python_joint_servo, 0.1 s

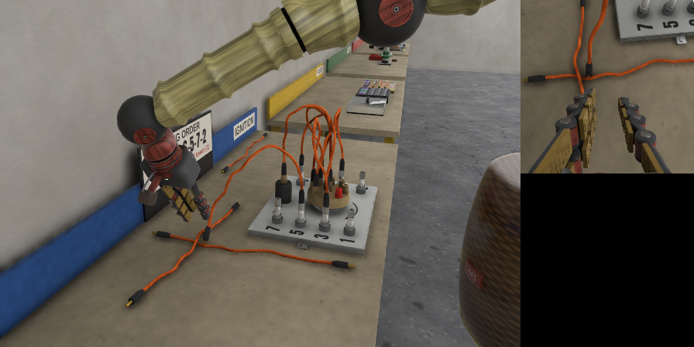R joints 2 46 52 22 -31 75 123, 731 -169 155, -22 -50 -84, -92 39 1, 27. Torso joints 401. Base. Camera 618 663 572, -3 -93 -37, -100 2 1
arm.servo_j([0.044, 0.803, 0.907, 0.389, -0.549, 1.307, 2.146])
arm.gripper.move(0.027)
torso.move(0.401)
base.move(0.000, 0.000, 0.000)

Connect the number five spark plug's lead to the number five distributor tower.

arm.servo_j([0.115, 0.985, 0.760, 0.304, -0.548, 1.353, 2.140])
